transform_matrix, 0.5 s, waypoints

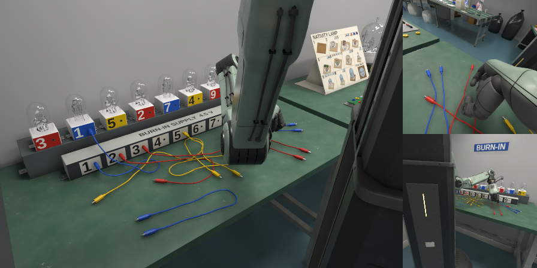R 146 -485 55, -2 -36 -93, -95 30 -9, 15, tips 22 32 129, 23 81 130, 8 52 89, -13 48 80. Base. Camera 9 427 554, 34 -79 -51, -92 -39 0
matrix: -0.310 -0.951 -0.020 0.146 -0.884 0.296 -0.361 -0.485 0.349 -0.094 -0.932 0.055; gripper: 0.015; thumb: 0.022 0.032 0.129; index: 0.023 0.081 0.130; middle: 0.008 0.052 0.089; ring: -0.013 0.048 0.080
base: 0.000 0.000 0.000

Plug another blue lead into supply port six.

matrix: -0.578 -0.784 -0.225 0.056 -0.731 0.620 -0.284 -0.576 0.362 0.001 -0.932 0.026; index: 0.023 0.080 0.130; middle: 0.008 0.052 0.088; ring: -0.013 0.048 0.079
